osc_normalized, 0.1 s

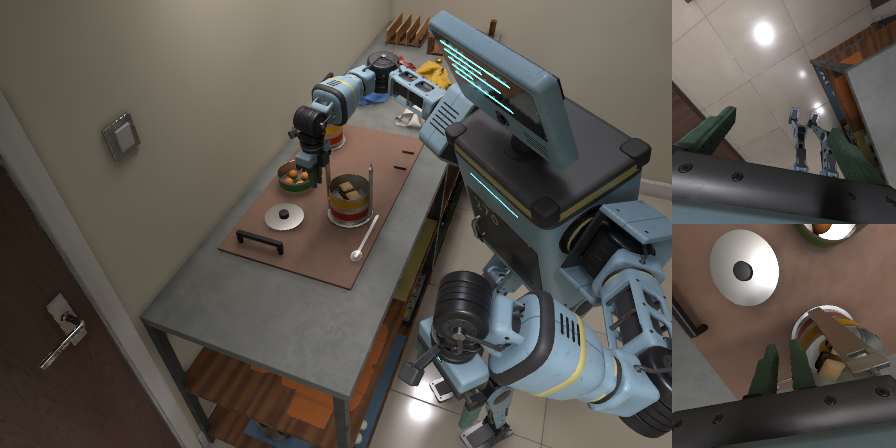R 409 -452 167, -1 0 -100, -83 -55 0, 15. L 498 340 358, 0 0 -100, 0 -100 0, 110. Base. Camera 779 627 1077, -27 -67 -69, -91 40 -4

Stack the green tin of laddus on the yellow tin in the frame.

[0.075, -0.118, -0.004, 0.000, 0.000, 0.000, 0.72, 0.000, 0.000, 0.000, 0.000, 0.000, 0.000, -1.00, 0.000, 0.000, 0.000]
